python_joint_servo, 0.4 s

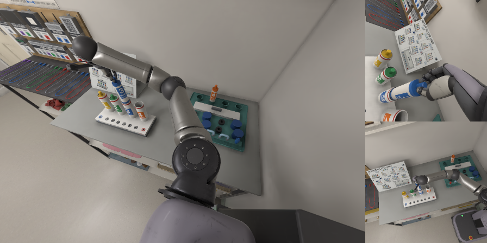R joints 82 63 123 81 -136 -101 62, 544 -440 318, -1 -3 -100, 51 -86 2, 8, tips 13 29 104, 20 48 105, 5 51 105, -8 37 47. Torso joints 768. Base. Head -71 54. Camera 75 -71 670, 19 -55 -82, -95 -32 0
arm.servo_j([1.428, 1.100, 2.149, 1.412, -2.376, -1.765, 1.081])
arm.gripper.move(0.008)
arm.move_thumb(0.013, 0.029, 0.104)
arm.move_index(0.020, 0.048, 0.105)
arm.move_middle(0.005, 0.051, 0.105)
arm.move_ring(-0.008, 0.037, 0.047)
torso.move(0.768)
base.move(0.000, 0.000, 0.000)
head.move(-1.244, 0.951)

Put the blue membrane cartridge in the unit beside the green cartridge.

arm.servo_j([1.460, 1.117, 2.077, 1.420, -2.343, -1.739, 1.109])
arm.gripper.move(0.000)
arm.move_thumb(0.013, 0.039, 0.101)
arm.move_index(0.019, 0.044, 0.104)
arm.move_middle(0.005, 0.045, 0.103)
arm.move_ring(-0.008, 0.036, 0.047)
head.move(-1.241, 0.951)
